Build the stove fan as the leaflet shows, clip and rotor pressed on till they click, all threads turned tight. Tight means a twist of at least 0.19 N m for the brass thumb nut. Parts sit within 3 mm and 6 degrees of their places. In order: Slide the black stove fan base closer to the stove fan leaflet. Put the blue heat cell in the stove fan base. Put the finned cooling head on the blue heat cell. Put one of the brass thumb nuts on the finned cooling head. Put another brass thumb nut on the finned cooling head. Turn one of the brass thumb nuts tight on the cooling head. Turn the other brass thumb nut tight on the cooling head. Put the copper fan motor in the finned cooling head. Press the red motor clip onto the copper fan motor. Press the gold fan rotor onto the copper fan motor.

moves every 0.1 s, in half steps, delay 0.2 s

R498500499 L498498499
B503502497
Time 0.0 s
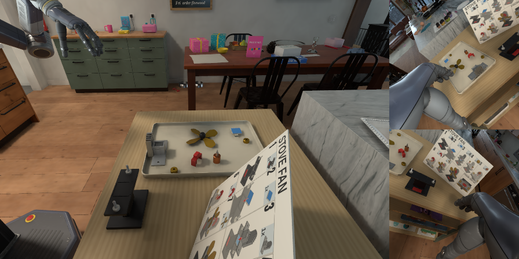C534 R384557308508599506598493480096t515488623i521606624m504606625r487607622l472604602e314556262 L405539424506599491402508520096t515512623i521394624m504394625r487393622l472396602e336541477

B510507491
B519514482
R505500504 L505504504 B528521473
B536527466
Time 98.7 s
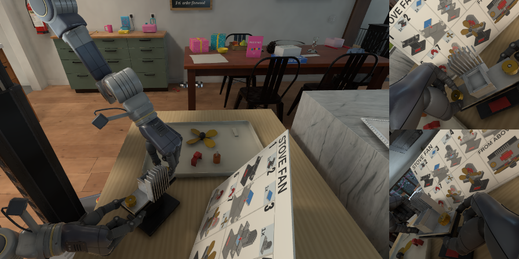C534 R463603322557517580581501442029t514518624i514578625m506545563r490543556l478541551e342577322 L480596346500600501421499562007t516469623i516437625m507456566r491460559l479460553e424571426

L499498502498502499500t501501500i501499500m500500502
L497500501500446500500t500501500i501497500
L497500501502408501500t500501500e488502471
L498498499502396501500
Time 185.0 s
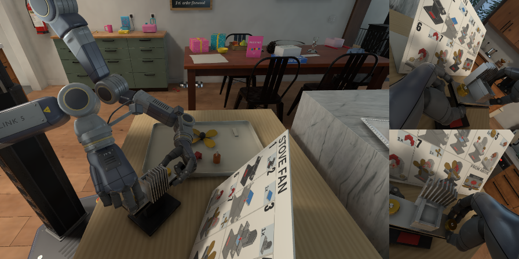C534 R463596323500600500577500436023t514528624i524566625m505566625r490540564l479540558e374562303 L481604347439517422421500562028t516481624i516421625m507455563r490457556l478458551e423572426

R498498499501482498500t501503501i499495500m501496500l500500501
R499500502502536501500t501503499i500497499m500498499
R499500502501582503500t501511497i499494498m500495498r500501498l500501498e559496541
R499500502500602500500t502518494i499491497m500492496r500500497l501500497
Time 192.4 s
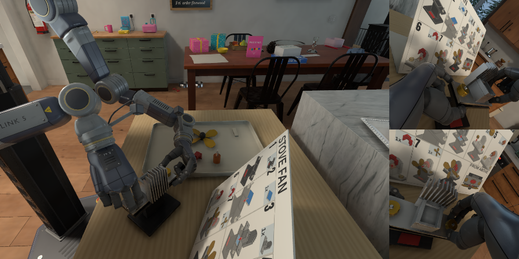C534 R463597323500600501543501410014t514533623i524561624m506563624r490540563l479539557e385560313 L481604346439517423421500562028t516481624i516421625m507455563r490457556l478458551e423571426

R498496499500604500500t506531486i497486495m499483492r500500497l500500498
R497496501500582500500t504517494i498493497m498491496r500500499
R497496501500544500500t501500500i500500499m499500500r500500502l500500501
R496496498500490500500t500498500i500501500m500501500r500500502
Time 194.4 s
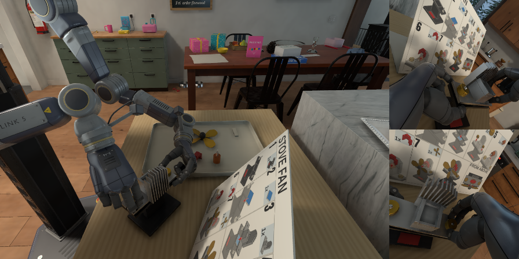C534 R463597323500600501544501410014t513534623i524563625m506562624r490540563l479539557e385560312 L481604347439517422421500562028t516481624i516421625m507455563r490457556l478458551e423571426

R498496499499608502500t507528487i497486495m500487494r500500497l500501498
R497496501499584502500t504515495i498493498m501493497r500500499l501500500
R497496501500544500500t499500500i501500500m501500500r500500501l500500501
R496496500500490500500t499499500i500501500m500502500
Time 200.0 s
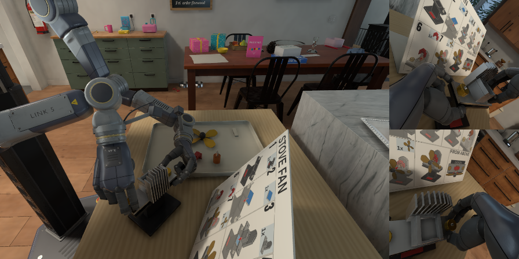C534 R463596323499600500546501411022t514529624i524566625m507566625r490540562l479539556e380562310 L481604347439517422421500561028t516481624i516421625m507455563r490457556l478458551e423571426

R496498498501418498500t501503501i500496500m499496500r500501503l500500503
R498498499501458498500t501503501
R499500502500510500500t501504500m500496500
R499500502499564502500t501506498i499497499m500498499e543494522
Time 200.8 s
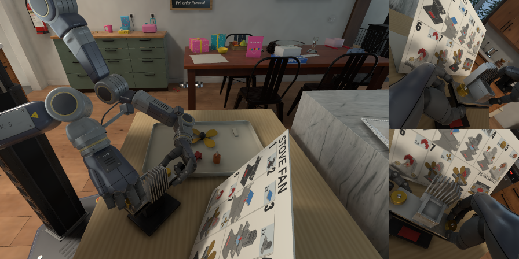C534 R463597323500600501568501427016t515531624i524562625m506563625r490541565l479539559e376564308 L481604347439517423421500562028t516481624i516421625m507455563r490457556l478458551e423571426

R498496499500604500500t503527489i497487495r499500497l501501498
R498496499500604500500t503525490i497488496m499486494l500500498
R497498501500580500500t503523491i498490496m500488495r500500497l500500498
R497498503500536500500t503520493i499491497m500489496l500500498
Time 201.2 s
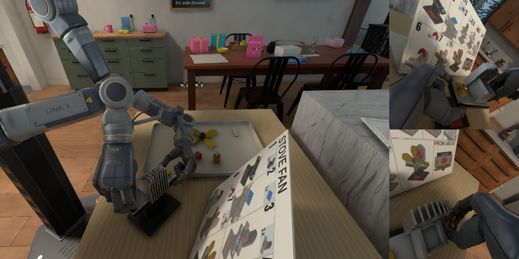C534 R464597323500600501494501400014t515532624i524560625m506563625r490541561l479540556e393557320 L481604346439517422421500562028t516481624i516421625m507455563r490457556l478458551e423571426

R496496500500508500500t502515495i499493498m500491497r500501497l500501498
Rt501510497i499495499m499493497l500501498
Rt501510497r500501498l500501498
R498498499t501509498i499496499r500501498
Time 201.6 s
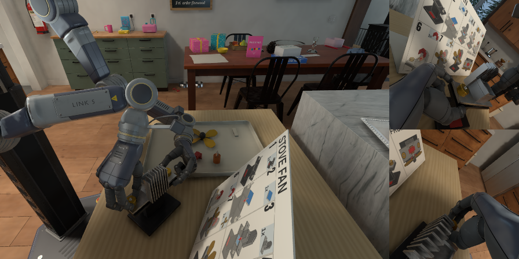C534 R463597323500600500458500409015t515532624i524561625m506563625r490541558l478540553e400552327 L481604347439517423421500562028t516481624i516421625m507455563r490457556l478458551e423571426

Rt501507498i499497499m500495498r500501499
R498498499500504500500t501503500i500499500m500499500r500500501
R498498499500500500500t500499500i500501500m500501500l500500501 Lt505466489
R498498499500460500500t500498500i500502500m500502500e478516474
R496498498500418500500t500497500i500504500m500503500
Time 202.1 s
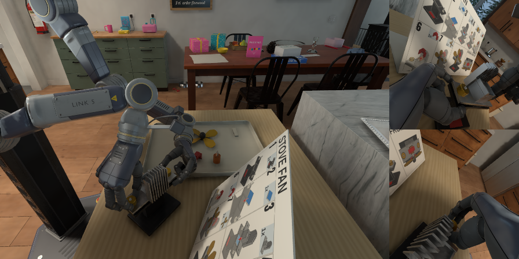C534 R464596323500600500457500410017t514531624i524561625m506563625r490542557l478541551e400551327 L481604347439517423421500562028t516481624i516421625m507455563r490457556l478458551e423571426

R494500500500400500500m500503500
R494500500500396500500t500498499m500501500e425538439
R496500500500396500500i500502500r500499502l500500501
R496498500500404500500t501505500i500496500m501496500r500499509l501498508
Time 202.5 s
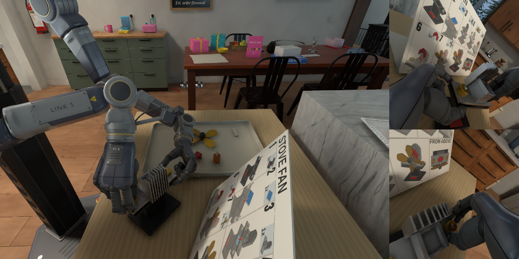C534 R464596323500600500507501400023t514528624i524565626m506567625r490542558l478541552e391558318 L481604347439517423421500562028t516481624i516421625m507455563r490457556l478458551e423571426

R496498500499438497500t501504501m501495500r500499508l501498507
R497498501501480498500
R499500502500536500500t501505499i499496499m500498499e532486511
R499500502500582500500t502518494i498490497m499493497r500500498l500500498
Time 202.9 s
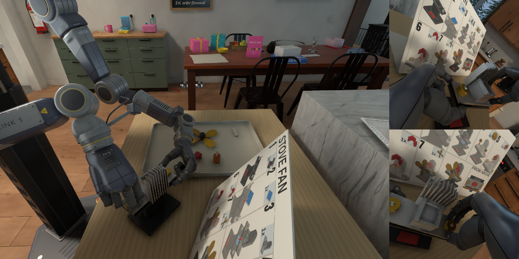C534 R463596323500600500568500427019t515530625i524564626m507563625r490540565l479539559e376564309 L481604347439517422421500562028t516481624i516421625m507455563r490457556l478458551e423571426

R502498501500602500500t504527489i497486495m499489494r500500497l501500497
R502498501500606500500t504522492i498488496m499490496
R500498500500606500500i498487495m499490496r500500497l501501497
R497496501500600500500t505520493i498487496r500500497e573448554
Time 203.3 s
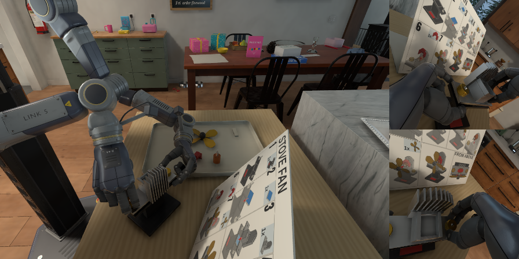C534 R464597323500600501515501401015t513532624i524562626m506562624r490540564l479539557e391558319 L481604347439517422421500562028t516481624i516421625m507455563r490457556l478458551e423571426

R497496503499562502500t505519494i498489497m500491497l500500498
R497498503500522500500t504517495m500492498r500500497l500500498
Rt503512496i499491497m500494498l500500498
R496498500t503508498i499493498m500496499r500501497l500501498
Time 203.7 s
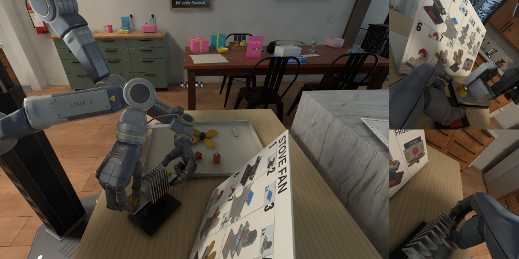C534 R464597323500600500460500408015t514532624i524562626m506562625r490540561l479540555e400552326 L482604347439517422421500562028t516481624i516421625m507455563r490457556l478458551e423571426

Rt502506499i499495499m500497499
R497498501500504500500t500503500i499499500m500499500r500500501l500500501
R498498499500500500500t499500500i500501500m500501500
R498498499500460500500t500499500i500502500m500502500
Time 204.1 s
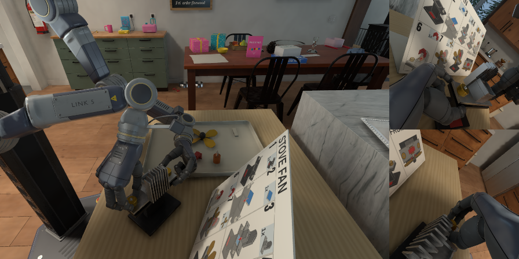C534 R464596323500600500458500409016t514531624i524562626m506562625r490541558l479541552e401551327 L481604347439517422421500562028t516481624i516421625m507455563r490457556l478458551e423571426

R496500498500418500500t500497499i500503499m500503499
R494500498500400500500t500496500i500504500m500504500
R494498500500396500500t500497500i500503500m500503500e425536439
R496498500500396500500t501499500i500502500r500500502l500500502
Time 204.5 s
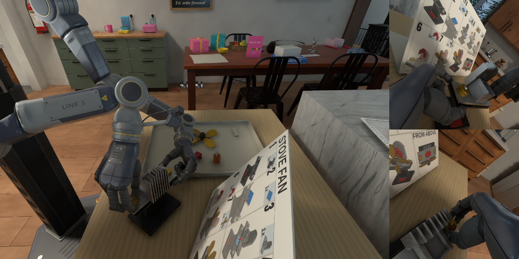C534 R464597323500600500497500400021t513529624i524565626m506565625r490540559l478540554e391559319 L481604347439517422421500562028t516481624i516421625m507455563r490457556l478458551e423571426

R496500500500402500500t502505500i500494499m500495500r500500507l500499506
R496498500500436500500
R497498501500482500500t501503500i500497500m500497500e488502487
R499500502500538500500t501509498i499496499m500496498r499500500l501500500
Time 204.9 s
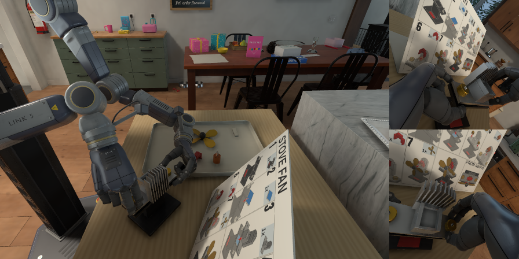C534 R463597323500600500561501421024t514528624i524567626m506566626r491540562l478540556e378563310 L481604347439517422421500562028t516481624i516421625m507455563r490457556l478458551e423571426

R500500500500582500500t502520493i498491497m500491496r500500497l501500497
R501498503500602500500t504528488i498486495m500488494r500500497e580468552
R500496500498606499500t504526489r500500497
R500496500498604499500i498486495m499487494r500500497l501500498
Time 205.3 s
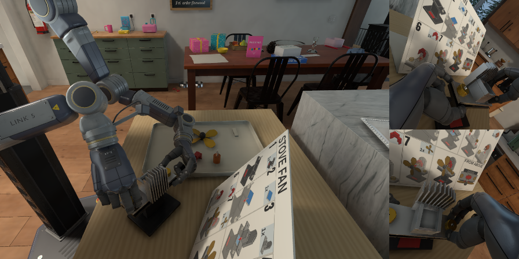C534 R463597323500600501534501406015t514532624i524562625m506562625r490540564l479539557e387560316 L481604347439517423421500562028t516481624i516421625m507455563r490457556l478458551e423571426

R498496499500596500500t505524491i497487496l501501498
R497496501500560500500t505522492i497488496m499488495r500500497l500501498
R496496500500520500500t506520493i497490497m500490496r500500497l500500498
Rt506517494i498491497m501492497l500500498
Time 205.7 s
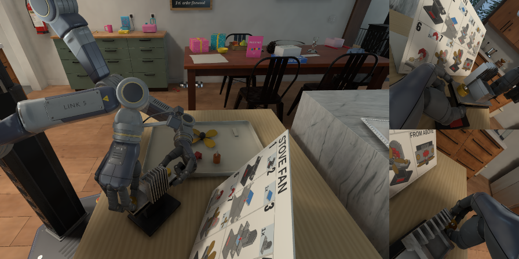C534 R464597323500600500467500406013t513533623i525561625m505562625r490540561l479539555e399553326 L481604347439517422421500562028t517481624i516421625m507455563r490457556l478458551e423571426

Rt506515495i498492497r500501497l500501498
Rt505513496i498493498m500493497
Rt505512497l500501499
R499496497m500494498r499501499l500501499
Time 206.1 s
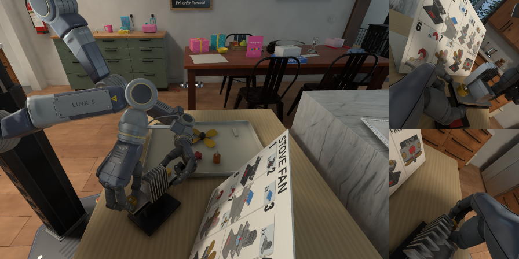C534 R463597323500600500459500409014t513533624i525562625m506562625r490540558l479540553e400552327 L481604347439517423421500562028t517481624i516421625m507455563r490457556l478458551e423571426

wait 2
R498496499i499494498r500502499
Rt506511497m500495498
Rt506510497i499495498
R496496498500504500500t503505499i499497499m500498499r500499500
